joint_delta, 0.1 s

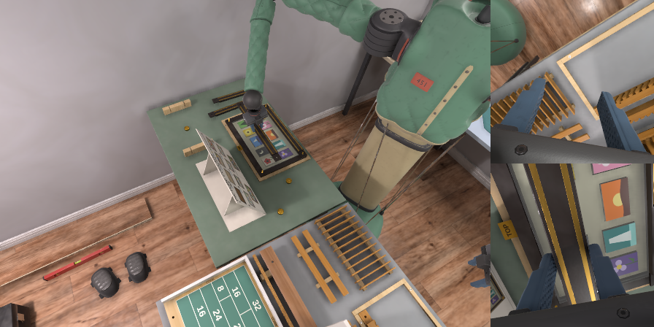R joints 81 97 -123 123 73 -61 -38, 357 -578 155, -14 6 -99, -91 38 16, 36. L joints 20 77 -33 134 73 -90 -17, 503 409 334, 0 0 -100, 92 39 0, 58. Torso joints 944. Base. Camera 1136 1 1267, -43 -36 -83, -65 76 1

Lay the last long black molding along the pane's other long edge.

R486451488429522543472492 B500500500
